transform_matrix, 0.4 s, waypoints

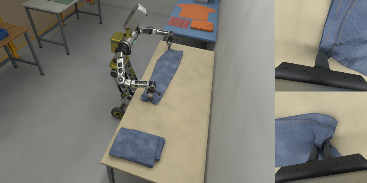R 430 -401 816, 0 11 -99, -2 -99 -11, 16. L 426 561 814, 1 0 -100, -2 -100 0, 0. Base. Camera 630 -1663 2205, -18 67 -72, 95 30 4
right matrix: 1.000 -0.017 -0.001 0.430 -0.017 -0.994 0.107 -0.401 -0.002 -0.107 -0.994 0.816; gripper: 0.016
left matrix: 1.000 -0.016 0.010 0.426 -0.017 -1.000 0.001 0.561 0.010 -0.002 -1.000 0.814; gripper: 0.000
base: 0.000 0.000 0.000

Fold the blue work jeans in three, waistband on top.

right matrix: 1.000 -0.012 -0.009 0.430 -0.010 -0.992 0.125 -0.397 -0.010 -0.124 -0.992 0.811; gripper: 0.008
left matrix: 1.000 -0.015 0.002 0.425 -0.015 -1.000 0.006 0.562 0.002 -0.006 -1.000 0.810
